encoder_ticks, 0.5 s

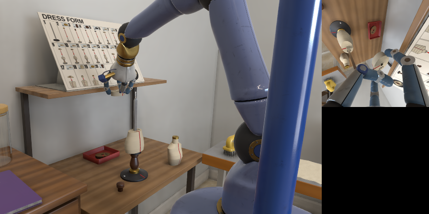R joints -34 14 -27 100 -14 35 35, 619 43 329, 57 -16 -81, 78 -23 59, 52, tips 0 29 103, 34 14 150, -33 15 150. Torso joints 464. Base. Camera -236 502 492, 78 -59 -21, -60 -80 4
1664,2213,1743,3180,1887,2449,2445,52,0,29,103,34,14,150,-33,15,150,464,0,0,2048

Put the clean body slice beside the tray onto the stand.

1664,2087,1722,3271,1828,2475,2443,37,0,29,102,18,12,147,-17,11,147,464,0,0,2048
